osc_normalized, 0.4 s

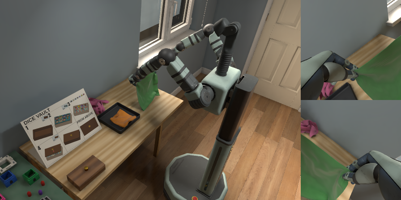R 568 -102 212, -3 36 -93, 100 6 -1, 0, tips 12 36 105, 19 42 105, 2 40 106, -10 38 102. L 576 126 212, -2 -34 -94, -100 7 -1, 0, tips 12 -40 104, 22 -43 106, 2 -39 105, -8 -36 47. Base. Camera -263 1276 1194, 41 -67 -62, -82 -57 8

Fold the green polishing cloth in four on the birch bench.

[-0.060, 0.083, 0.079, -0.002, -0.001, 0.012, 1.00, 0.000, 0.000, 0.000, 0.000, 0.000, 0.000, 0.000, 0.000, 0.000, 0.000, 0.000, 0.000, -0.064, 0.077, 0.081, 0.000, 0.000, 0.000, 1.00, 0.000, 0.000, 0.000, 0.000, 0.000, 0.000, 0.000, 0.000, 0.000, 0.000, 0.000, 0.000, 0.000, 0.000, 0.000]
